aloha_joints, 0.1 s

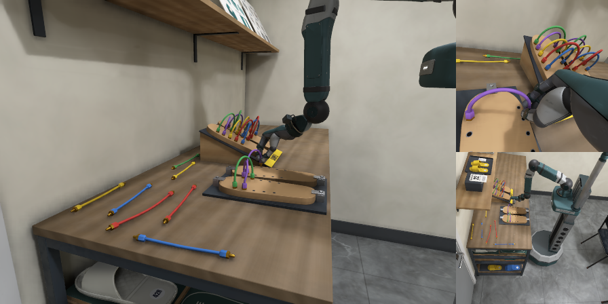R joints 5 67 117 -53 35, 562 -17 59, 30 31 -90, 84 -54 9, 3, tips 16 38 123, 23 53 125, 6 58 125. Torso joints 806. Base. Camera 219 822 307, 48 -84 -25, -87 -50 1
[0.096, 1.176, 2.038, -0.919, 0.604, 0.03, 0.016, 0.038, 0.123, 0.023, 0.053, 0.125, 0.006, 0.058, 0.125, 0.806, 0.000, 0.000, 0.000]

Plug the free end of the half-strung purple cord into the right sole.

[0.094, 1.180, 2.033, -0.913, 0.602, 0.00, 0.017, 0.050, 0.119, 0.022, 0.048, 0.123, 0.006, 0.052, 0.122, 0.805, 0.000, 0.000, 0.000]
